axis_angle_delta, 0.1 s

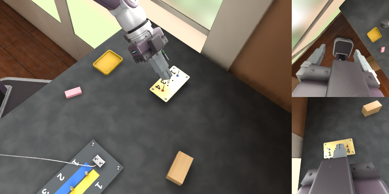R 670 -145 862, 58 -46 -67, -62 -79 0, 1. L 456 128 991, 0 0 -100, 0 -100 0, 94. Camera 588 -531 1405, 5 49 -87, 100 4 8

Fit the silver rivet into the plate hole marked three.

right position: 0.0 0.0 -0.2; gripper: 0.0
left position: 0.0 0.0 0.0; rotation: 0.21 -0.98 0.04 0.1
